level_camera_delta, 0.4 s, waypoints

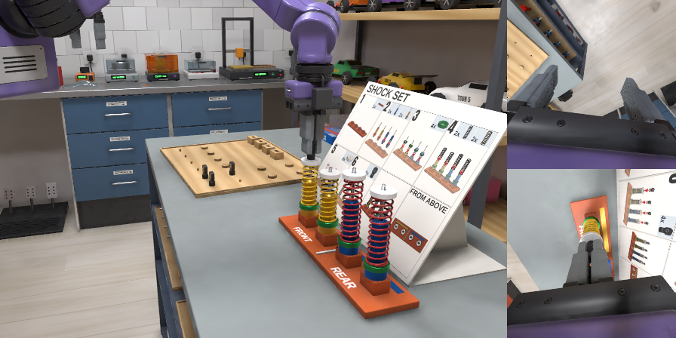R 109 226 824, 0 100 0, 95 0 31, 8. L -494 67 1402, 0 100 0, -86 0 50, 94. Base. Camera 1220, 0 31 95, 100 0 0

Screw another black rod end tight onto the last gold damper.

R500495500500500500522 L500500500 B500500500
